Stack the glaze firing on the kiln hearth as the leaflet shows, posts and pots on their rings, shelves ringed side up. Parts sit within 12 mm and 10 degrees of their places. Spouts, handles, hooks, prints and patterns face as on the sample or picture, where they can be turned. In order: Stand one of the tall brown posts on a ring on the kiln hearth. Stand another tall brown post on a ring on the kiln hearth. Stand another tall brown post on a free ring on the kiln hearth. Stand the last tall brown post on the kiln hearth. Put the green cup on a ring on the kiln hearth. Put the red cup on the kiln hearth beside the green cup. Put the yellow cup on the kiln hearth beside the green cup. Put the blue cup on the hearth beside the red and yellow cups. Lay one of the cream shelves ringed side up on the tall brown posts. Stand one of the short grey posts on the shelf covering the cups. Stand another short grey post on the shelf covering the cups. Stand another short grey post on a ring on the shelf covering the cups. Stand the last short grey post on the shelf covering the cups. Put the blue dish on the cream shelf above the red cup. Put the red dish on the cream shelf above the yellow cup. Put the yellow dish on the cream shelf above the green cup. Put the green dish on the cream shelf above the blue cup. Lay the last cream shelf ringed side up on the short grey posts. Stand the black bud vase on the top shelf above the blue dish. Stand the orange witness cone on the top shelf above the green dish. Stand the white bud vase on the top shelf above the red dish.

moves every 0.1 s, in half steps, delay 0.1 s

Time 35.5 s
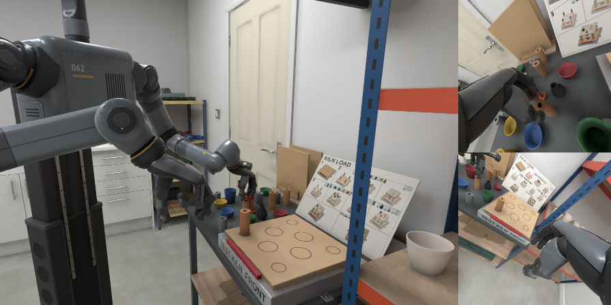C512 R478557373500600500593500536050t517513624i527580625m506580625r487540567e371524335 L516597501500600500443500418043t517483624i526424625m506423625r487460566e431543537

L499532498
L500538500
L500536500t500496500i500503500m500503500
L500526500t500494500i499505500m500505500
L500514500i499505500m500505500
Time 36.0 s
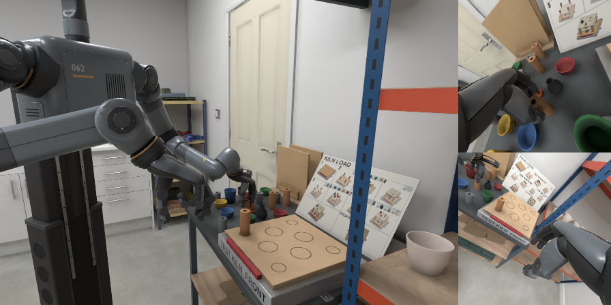C512 R478557373500600500593500536050t517513624i527580625m506580625r487540567e371524335 L516606501500600500443500418040t517481624i526425625m506425625r487460566e430544535

L500506500t500495500i499506500m500505500
Lt500496500i499506500m500505500
Lt500496500i499506500m500505500
Lt500495500i499506500m500505500
Lt500499500i500502500m500501500
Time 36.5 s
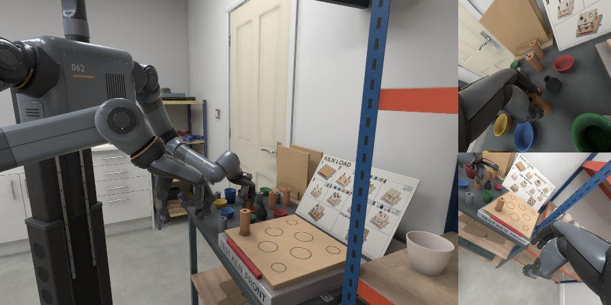C512 R478557373500600500593500536050t517513624i527580625m506580625r487540567e371524335 L516607501500600500443500418026t517475624i525433625m506432625r487460566e430544534

Lt501494499i500503499m500502499
Lt501489497i500505498m500504498r500500497
Lt502486496i500506498m500506498
Lm500506498r500500497
Lt501486497i499508498m500507498r500500497
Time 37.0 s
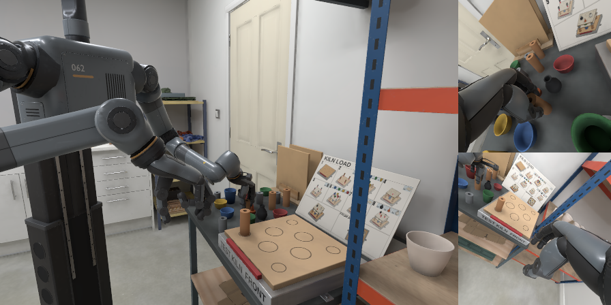C512 R478557373500600500593500536050t517513624i527580625m506580625r487540567e371524335 L516607501500600500443500418023t517474623i525434625m506433625r487460564e430544534

Lr500500497
Lr500500497
L500496500t502491498i500505499m500505498r500500497
L500480500t502490498e503494507
L502460499r500499498e505492511
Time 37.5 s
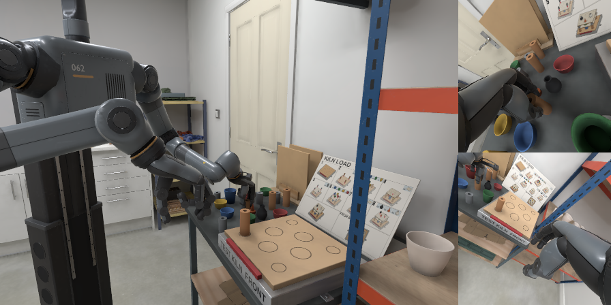C512 R478557373500600500593500536050t517513624i527580625m506580625r487540567e371524335 L516607501500600500443500418023t516474624i525435625m506433625r487460559e430544535

L505438496r500499498e509494509
L508424489e513496505
L517424481t501489497i500506498m500506498r500499499e525498492
L529434473t502487497i499507498e538500482
L541452460t502486497m500507498r500498499e552504469
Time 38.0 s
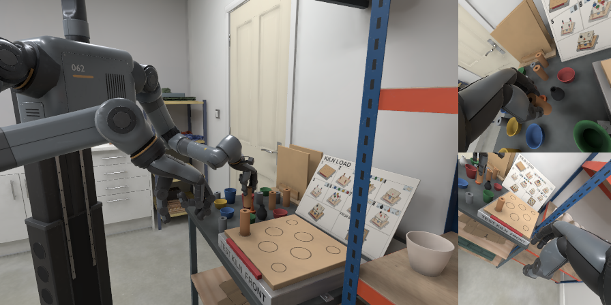C512 R478557373500600500593500536050t517513624i527580625m506580625r487540567e371524335 L519589498500600500443500418023t516474624i525435625m506433625r487458557e436543534

L552466446e563506455
L564480434e572504441
L572488428e576498432
L573494425e575494429
L572496428e569488427
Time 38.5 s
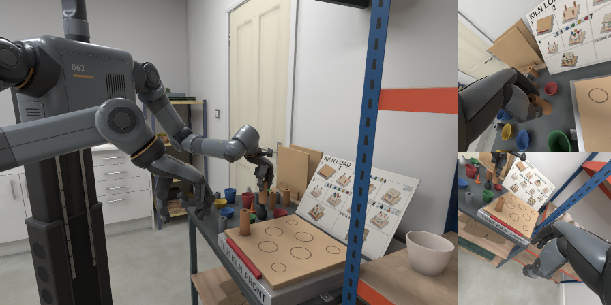C512 R478557373500600500593500536050t517513624i527580625m506580625r487540567e371524335 L535582481500600500443500418023t516474624i525435625m506433625r486457556e455543518

L567500432e559482429
L561504438e553478435
L549510450
L536516463
L521526479
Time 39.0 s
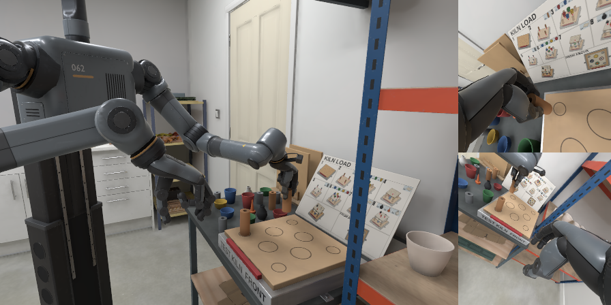C512 R478557373500600500593500536050t517513624i527580625m506580625r487540567e371524335 L552583464500600501443500418023t517474624i525435625m506433625r486457556e468538500

L508530489
L504520498
Lt502488497i500506499m500506498
Lt501490498i500505499m500505498
hold
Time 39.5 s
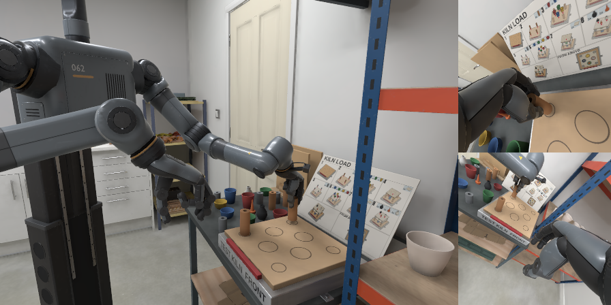C512 R478557373500600500593500536050t517513624i527580625m506580625r487540567e371524335 L554588462500600500443500418023t517474624i525435625m506433625r486457556e469538498

hold
L499506498
L499512498
L500514500
L500512500t501492498i500504499m500504499
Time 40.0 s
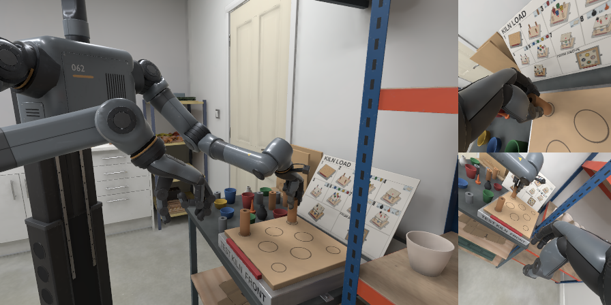C512 R478557373500600500593500536050t517513624i527580625m506580625r487540567e371524335 L554590462500600500443500418023t516474624i525435625m506433625r486457556e469538497

Lt500497500i500501500m500501500
L500502500t500501500i500499500m500499500
Lt500501500m500499500
Lt500502500i500498500m500498500
Lt500502500i500497500m500497500
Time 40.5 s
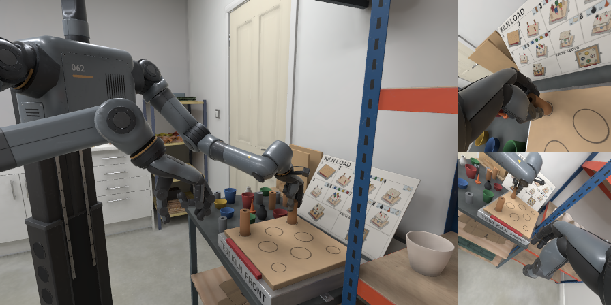C512 R478557373500600500593500536050t517513624i527580625m506580625r487540567e371524335 L554591461500600500443500418027t516476624i525433625m506431625r486457556e469538497

L500502500t500505500i501493500m500494500r500501502
Lt501504500m500496500r500502505
Lt501502500r500503506
Lr500502507
L499486503r500501505
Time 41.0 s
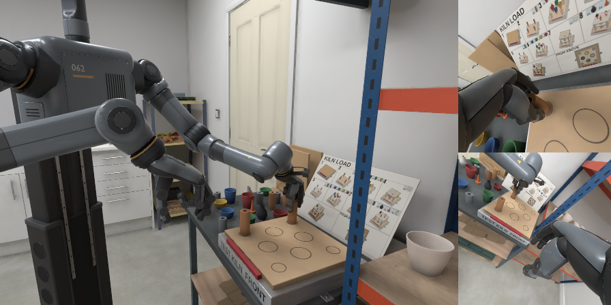C512 R478557373500600500593500536050t517513624i527580625m506580625r487540567e371524335 L554592461500600500443500418037t517480624i526427625m506427625r487460562e468538497

L499464503500498500500r500500504
L498454510
L498458519500498500500
L495472536500496500500t500503500i500497500m500497500
L492484557500496500500
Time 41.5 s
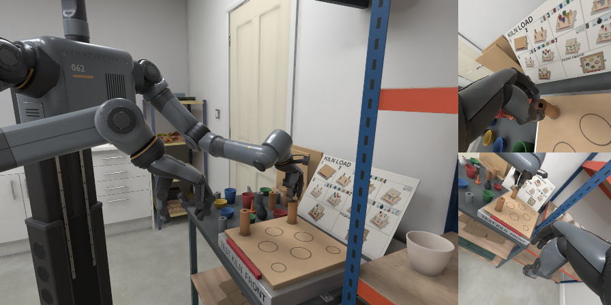C512 R478557373500600500593500536050t517513624i527580625m506580625r487540567e371524335 L554582466501600500445500417038t517480624i526426625m506426625r487460566e468538501

L491496578501494502500e482504555
L489502594500494500500e477502564
L486508600500494500500e469504566
L485512603500492500500e467502560
L487512604500492500500e468500558
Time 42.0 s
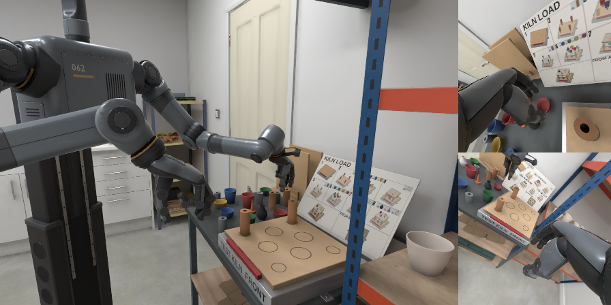C512 R478557373500600500593500536050t517513624i527580625m506580625r487540567e371524335 L550583491500600500450500413042t517483624i526424625m506424625r487460566e461539518

L488512601500492500500e469498555
L488516599500492500500e469496550
L487520597500494500500
L488528586500494500500
L490534567502494499500
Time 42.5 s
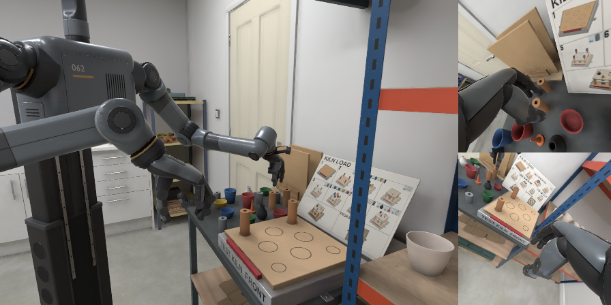C512 R478557373500600500593500536050t517513624i527580625m506580625r487540567e371524335 L548588518500600499456499410042t517483624i526424625m506424625r487460566e452538531

L495542545
L498544523500496500500
L498536510
L499516503
hold
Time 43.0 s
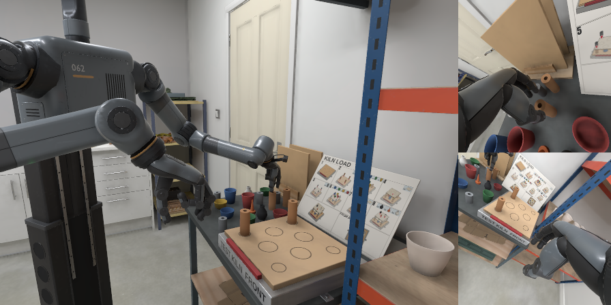C512 R478557373500600500593500536050t517513624i527580625m506580625r487540567e371524335 L547598525500600500458500409042t517483624i526424625m506424625r487460566e451539532

hold
L498518501
L501534502
L501538502
L501534502t500495500i500504500m500504500
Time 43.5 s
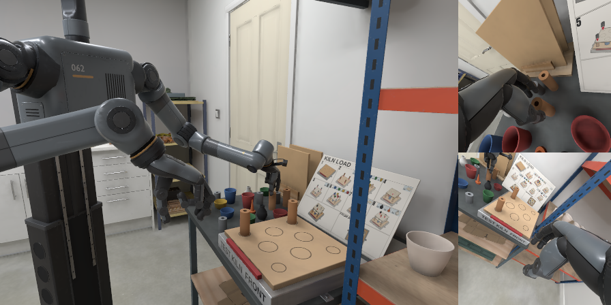C512 R478557373500600500593500536050t517513624i527580625m506580625r487540567e371524335 L547603525500600500458500409042t517483624i526424625m506424625r487460566e451540530

L498526501t500493500i499506500m500506500
L497516499i499506500
L499508498t500494500i499507500m500506500
L500502500t500495500i499507500m500506500
Lt500495500i499507500m500506500
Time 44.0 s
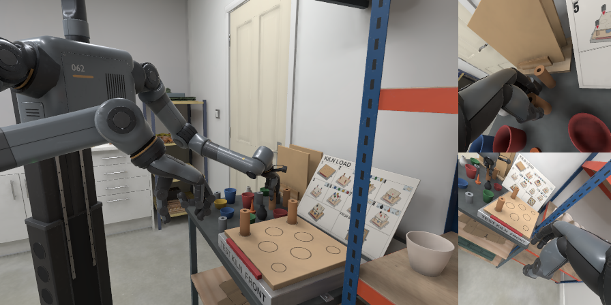C512 R478557373500600500593500536050t517513624i527580625m506580625r487540567e371524335 L547607525500600500458500409026t517475624i525433625m506431625r487460566e451541529

Lt500499499i500502499m500502499
Lt501493498i500503499m500503498
Lt501487496i500505498m500504497r500500497
Lt501485496i499506498m500506498
Lt501488497m500505498r500500497
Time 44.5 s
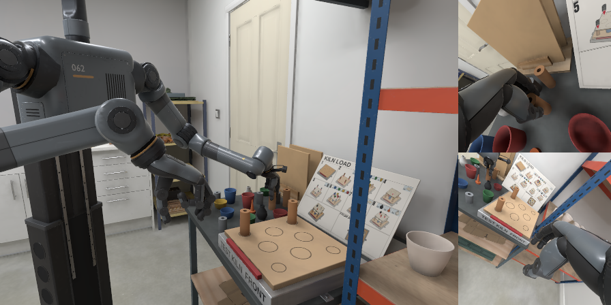C512 R478557373500600500593500536050t517513624i527580625m506580625r487540567e371524335 L547608525500600500458500409023t517473623i525434625m506432624r487460564e451541529

Lt501491498i500505499m500505499r500500497
Lr500500497
Lr500500497
Lr500500497
L500496500
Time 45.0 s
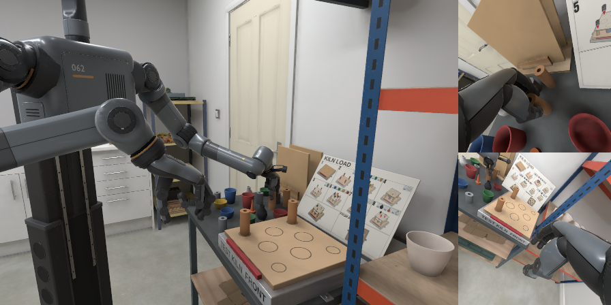C512 R478557373500600500593500536050t517513624i527580625m506580625r487540567e371524335 L547608525500600500458500409023t516473623i525434625m506432625r487460560e451541529

L504480500r500499498e506492508
L509462500
L520446490500508500500
L529436482501516502500t502491498r500499498
L534438464500520500500t502490498m500506498
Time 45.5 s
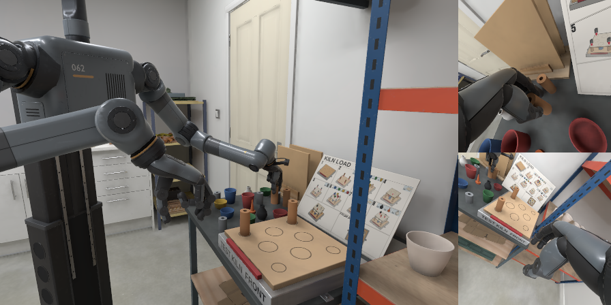C512 R478557373500600500593500536050t517513624i527580625m506580625r487540567e371524335 L551596523500600500453500412023t516473623i525434625m506432625r487458558e454538531

L534446446500522500500t502489497i500506498r500499499
L531458425500524500500t502487497i499507498m500507497
L528468411500526500500
L525476404500528500500e531494472
L523482400500528500500e532492469
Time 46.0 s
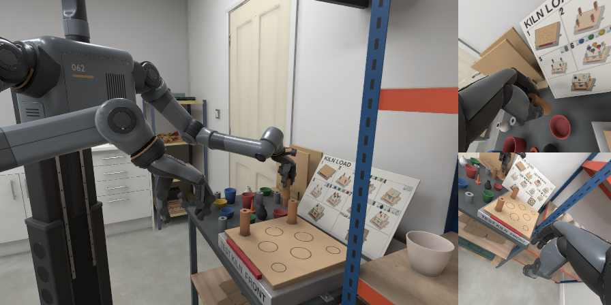C512 R478557373500600500593500536050t517513624i527580625m506580625r487540567e371524335 L559586502500600500433500425023t517473623i525435625m506433624r486458557e461536525

L521486399500526500500
L521488399500526500500
L521490399499528498500
L519492400499528498500
L518492398500528500500
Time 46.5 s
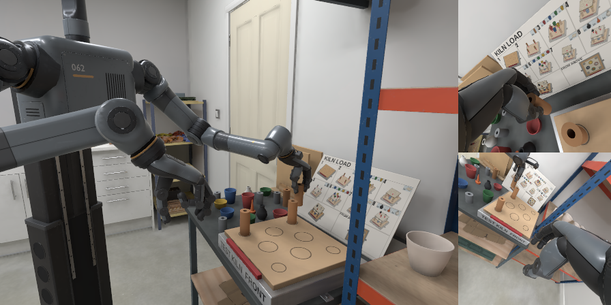C512 R478557373500600500593500536050t517513624i527580625m506580625r487540567e371524335 L564583474500600500416500445023t517473623i525435625m506433624r486457557e469535513

L519492400500528500500
L519492400497528499500
L518494398497526499500e528482447
L518496398500526500500e528478442
L519498400500528500500e525476437
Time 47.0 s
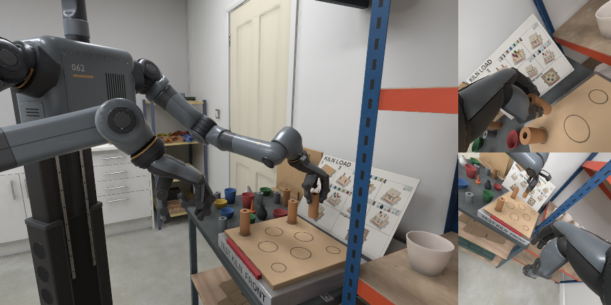C512 R478557373500600500593500536050t517513624i527580625m506580625r487540567e371524335 L569581446500600501405500469023t517473623i525435625m506433624r486457557e477530497

L518500403499526498500
L516504408499524498500
L512514419498520501500
L509520436498516501500
L505526460
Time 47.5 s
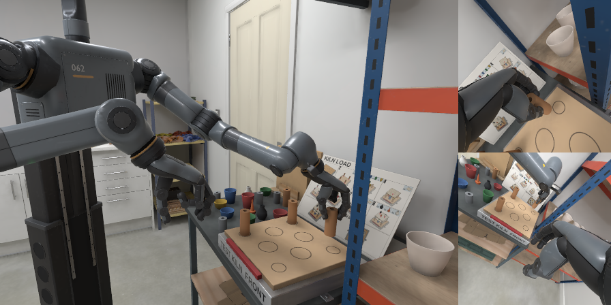C512 R478557373500600500593500536050t517513624i527580625m506580625r487540567e371524335 L573584422499600500401499490023t517473623i525435625m506433624r486457557e480523477

L503530479499502498500
L500520491
hold
Lt501489498i500505499m500505499
Lt501491498i500504499m500504499
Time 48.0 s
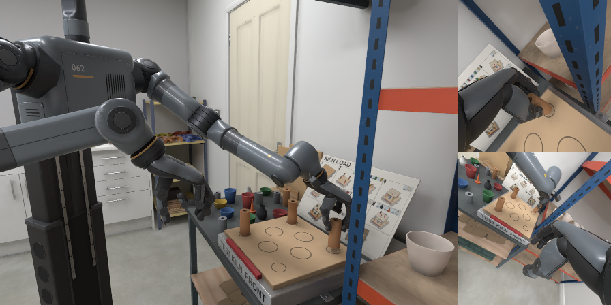C512 R478557373500600500593500536050t517513624i527580625m506580625r487540567e371524335 L574588419500600500400500491023t517473623i525435625m506433624r486457557e479521472

hold
hold
L500508500
L499514503
L498514501
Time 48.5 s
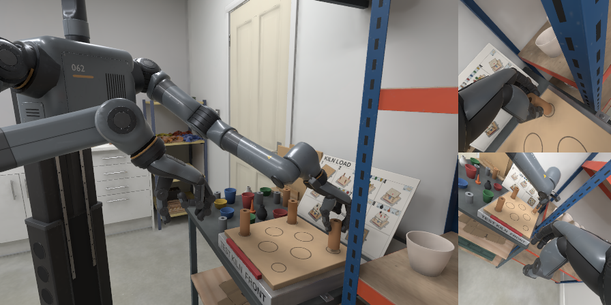C512 R478557373500600500593500536050t517513624i527580625m506580625r487540567e371524335 L574590419500600500400500491023t517473623i525434625m506432625r486457557e479521471

L498510501t500493499i500504499m500504499
L500506500t500498500i500501500m500501500
Lt500501500i500499500m500499500
L500500500i500498500m500499500
Lt500502500i500498500m500498500
Lt500502500i500497500m500497500
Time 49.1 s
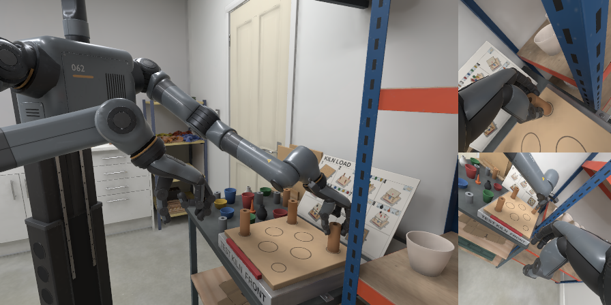C512 R478557373500600500593500536050t517513624i527580625m506580625r487540567e371524335 L574592419500600500400500491027t517475624i525433625m506431625r486457557e478521470

Lt500506500i501493500m500494500r500501502
Lt500504500m500496500r500501505
Li500496500r500501505
Lr500501506
R495508498 L500490500r500501505
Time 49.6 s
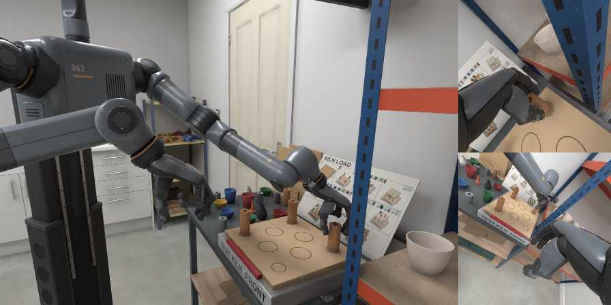C512 R478557373500600500593500536050t517513624i527580625m506580625r487540567e371524335 L574592419500600500400500491037t517480624i526426625m506426625r487459561e478521470

R485522496500504500500 L499470503r500501504
R474538492500510500500 L498456510
R465552488500514500500 L497458526r500500501
R461560488500516500500 L495466545t500503500i500498500m500498500r500500501
R461560488500516500500 L493480568
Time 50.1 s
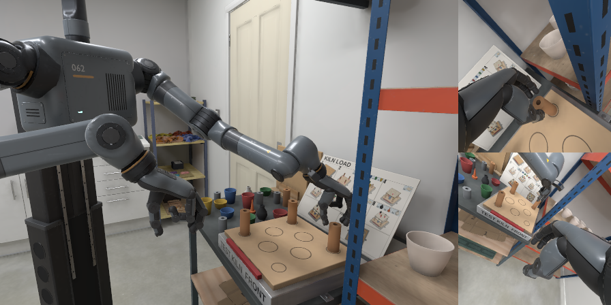C512 R472567370500600500596500528050t517513624i527580625m506580625r487540567e361527339 L573583423500600500400500491038t516480624i526426625m506426625r487460566e480525482

R468556489500514500500 L492490586i500498500e493522588
R476548492498512501500 L491496597e487520593
R483534497498510501500 L491500602e481518591
R491516500 L490504604e477514586
L489504603
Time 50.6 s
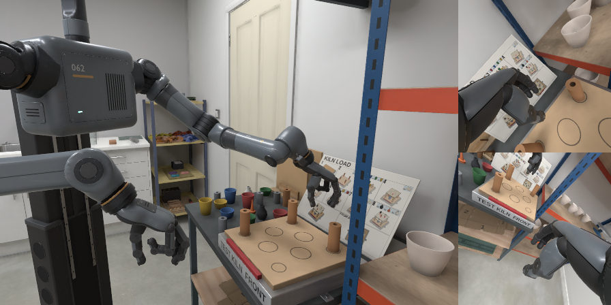C512 R465580368500600500599500517050t517513624i527580625m506580625r487540567e353529343 L571581448500600500400500491042t516483624i526424625m506424625r487460567e476530506

L491504602
L492506604
L490506604
L489506603
L489506603502500499500e469484566
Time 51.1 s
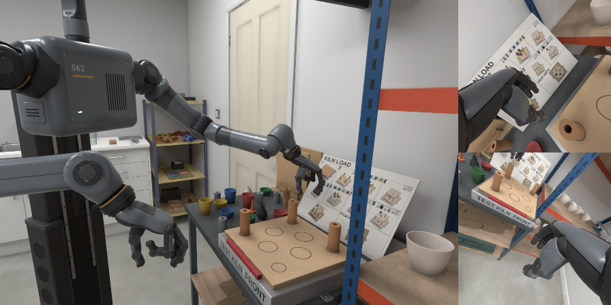C512 R465580368500600500599500517050t517513624i527580625m506580625r487540567e353529343 L569583477500600500400500491042t516483624i526424625m506424625r487460567e467530526

L489506603
L491506602500500500500
L491508602
L491510602
L491514602
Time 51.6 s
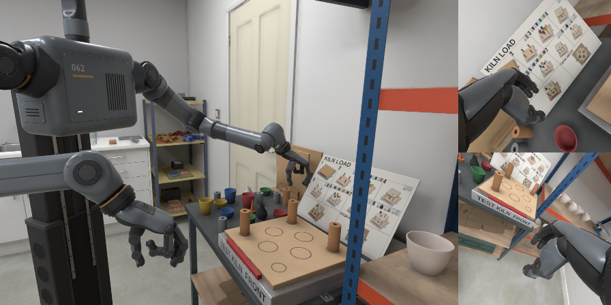C512 R464580368500600500599500517050t517513624i527580625m506580625r487540567e353529343 L566585506500600500400500491042t516483624i526424625m506424625r487460567e459525541

L490518600
L490524591
L492532577
L495538555
L497544530
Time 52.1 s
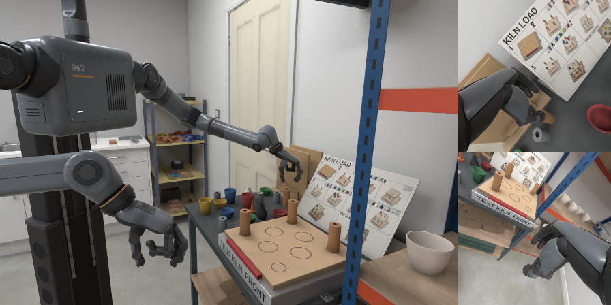C512 R464580368500600500599500517050t517513624i527580625m506580625r487540567e353529343 L564592530500600500400500491042t516483624i526424625m506424625r487460567e454523547

L498536514
L500516504
hold
hold
hold
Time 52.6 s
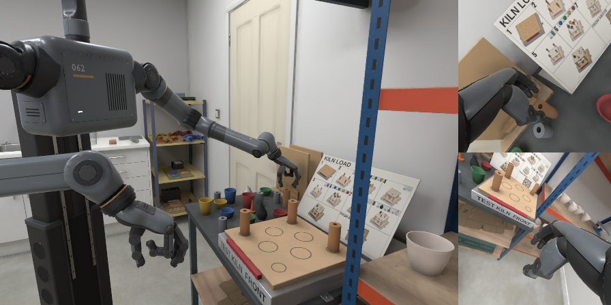C512 R464580368500600500599500517050t517513624i527580625m506580625r487540567e353529343 L564597533500600500400500491042t516483624i526424625m506424625r487460567e454524546

L498518501
L498536501
L498540501
L501534502t500496500i500503500m500504500
L500526500t500494500i499506500m500506500
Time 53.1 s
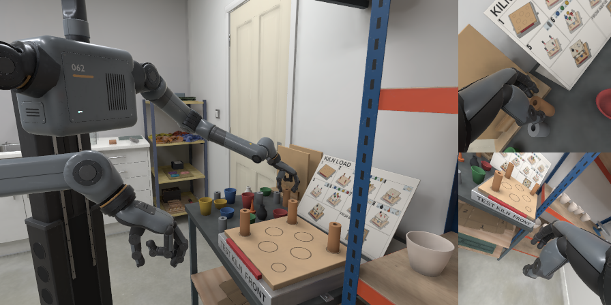C512 R465580368500600500599500517050t517513624i527580625m506580625r487540567e353529343 L564605533499600500400499491041t516482624i526424625m506425625r487460567e455527542

L498516501t500494500m500506500
L498508501t500495500i499506500m500506500
Lt500495500i499506500m500506500
Lt500495500i499506500m500506500
Lt501500500i499506500m500501499
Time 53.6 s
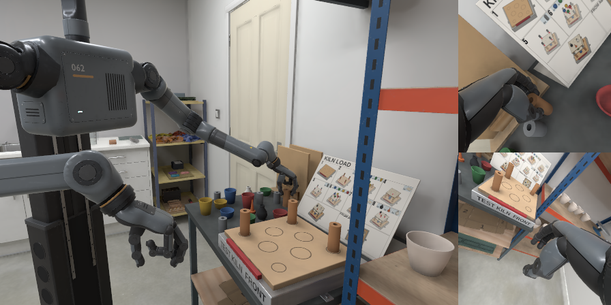C512 R464580368500600500599500517050t517513624i527580625m506580625r487540567e353529343 L564608533500600500400500491025t517475624i525434625m506433626r487460567e456528541

Lt500499500i500502500m500503499
Lt501493498i500503499m500504498r500500499
Lt501487497i500504498m500506498r500500497
hold
Li500505499r500500497
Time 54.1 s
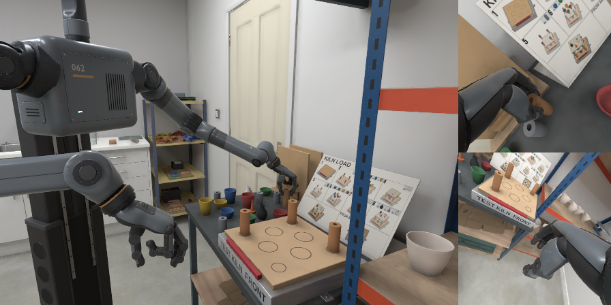C512 R465580368500600500599500517050t517513624i527580625m506580625r487540567e353529343 L564608534500600500400500491023t517475624i525435625m506434625r487460564e456528541

Lm500506498r500500497
Lr500500497
hold
L499496498r500500497
L499480494t500489497e495488513
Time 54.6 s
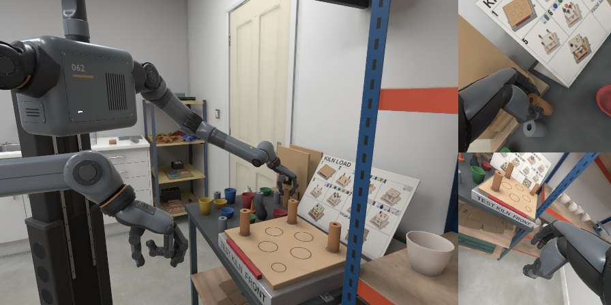C512 R465580368500600500599500517050t517513624i527580625m506580625r487540567e353529343 L563607533500600500400500491023t517475624i525435625m506434625r487460560e455528541

L497462488r500499497
L489448472
L480438454500502500500
L472440436500504500500t500488498i500505499m500507498r500499499
L462448421500504500500t501487497i500506498m500508497
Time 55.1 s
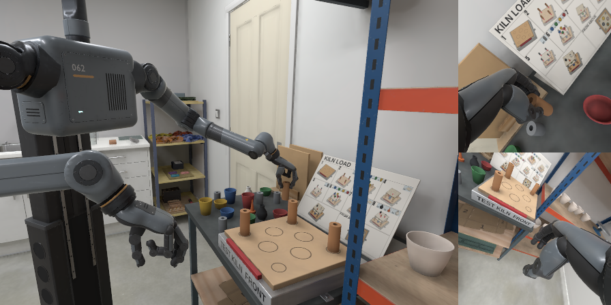C512 R465580368500600500599500517050t517513624i527580625m506580625r487540567e353529343 L559594523500600500400500492023t517474623i525436625m506434625r487459557e451525548

L459460413500504500500t501486497r500499499
L457470410498504501500r500499499
L455480406499504503500e491510495
L455486406501504502500e497512490
L457488405500504500500
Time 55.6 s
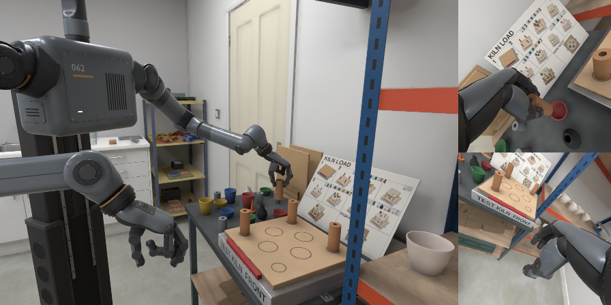C512 R465580368500600500599500517050t517513624i527580625m506580625r487540567e353529343 L547586499500600501400500495022t516474623i525436625m506434625r486457556e447527547

L458490403498504501500
L461490401498504501500
L466492401500504500500
L470494401501504502500e522524458
L472494400501504502500e527522454
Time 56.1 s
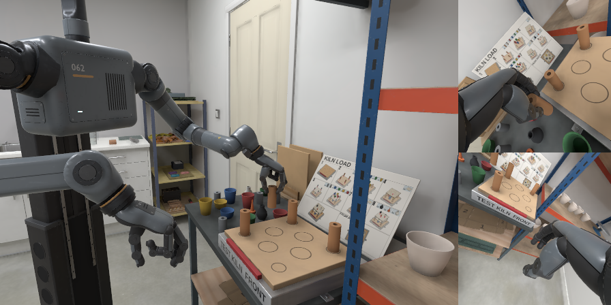C512 R464580368500600500599500517050t517513624i527580625m506580625r487540567e353529343 L536583471500600500400500499022t516474623i525436625m506434625r486457556e450535538

L476496399500504500500
L481496396498504501500
L486494396498504501500
L490494396500504500500
L492496395500504500500e535508425
